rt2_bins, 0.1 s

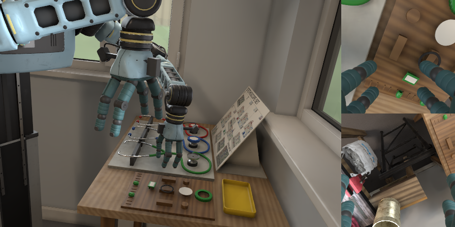R 535 -69 334, 0 0 -100, 0 100 0, 112, tips 19 -66 131, 19 66 131, -19 66 131, -19 -66 131. L 429 253 83, -6 -8 -100, 78 -63 1, 50, tips 19 33 131, 19 -33 131, -19 -33 131, -19 33 131. Base. Camera 868 -474 522, -49 81 -31, 83 54 9

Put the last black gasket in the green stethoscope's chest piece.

0 128 128 128 128 128 128 0 128 128 128 128 128 128 128 128 128 128 128 128 135 124 125 130 126 115 142 128 128 128 128 128 128 128 128 128 128 128 128 128 128 128
